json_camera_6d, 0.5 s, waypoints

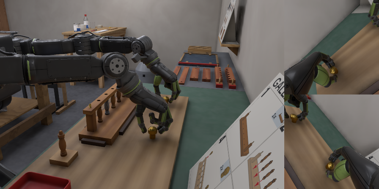R 30 99 682, 0 93 36, 99 -4 11, 32, tips 15 23 124, 23 70 125, 6 71 125, -10 40 63, -22 40 56. L 91 14 910, 0 93 35, -93 -13 34, 30, tips 15 -25 124, 25 -70 125, 6 -69 125, -10 -42 58, -22 -40 53. Base. Camera 1243, 0 -93 -36
{"right": {"position": [0.030, 0.099, 0.682], "rotation": [-0.115, -0.356, 0.927, 0.993, -0.043, 0.107], "gripper": 0.032, "thumb": [0.015, 0.023, 0.124], "index": [0.023, 0.070, 0.125], "middle": [0.006, 0.071, 0.125], "ring": [-0.010, 0.040, 0.063], "little": [-0.022, 0.040, 0.056]}, "left": {"position": [0.091, 0.014, 0.910], "rotation": [-0.366, 0.331, -0.870, -0.931, -0.127, 0.343], "gripper": 0.030, "thumb": [0.015, -0.025, 0.124], "index": [0.025, -0.070, 0.125], "middle": [0.006, -0.069, 0.125], "ring": [-0.010, -0.042, 0.058], "little": [-0.022, -0.040, 0.053]}, "base": [0.000, 0.000, 0.000]}

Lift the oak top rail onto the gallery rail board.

{"right": {"position": [0.003, 0.032, 0.658], "rotation": [-0.052, -0.360, 0.932, 0.999, -0.020, 0.048], "gripper": 0.036, "thumb": [0.015, 0.021, 0.124], "index": [0.023, 0.072, 0.125], "middle": [0.006, 0.072, 0.125], "ring": [-0.010, 0.040, 0.065], "little": [-0.022, 0.040, 0.059]}, "left": {"position": [0.068, -0.057, 0.897], "rotation": [-0.351, 0.334, -0.875, -0.936, -0.121, 0.329], "gripper": 0.036, "thumb": [0.015, -0.021, 0.125], "index": [0.024, -0.071, 0.125], "middle": [0.006, -0.072, 0.126], "ring": [-0.010, -0.041, 0.065], "little": [-0.021, -0.039, 0.058]}, "base": [0.000, 0.000, 0.000]}
